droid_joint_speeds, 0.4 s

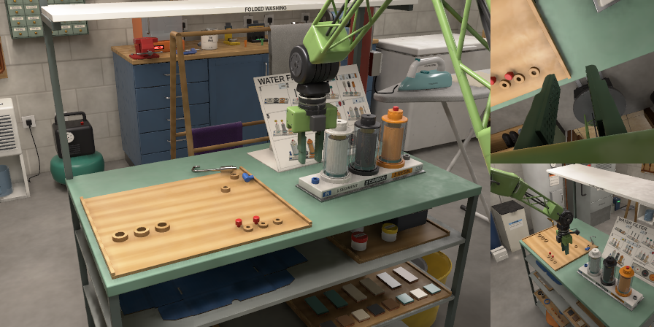R joints -6 30 103 -1 47 5, 807 75 140, 0 -1 -100, 2 -100 1, 32. Torso joints 546. Base. Camera -224 540 592, 89 -26 -38, -28 -96 0

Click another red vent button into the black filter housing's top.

[-0.27, 0.11, 0.12, 0.01, -0.22, 0.06, 0.70, 0.000, 0.000, 0.000, 0.000]
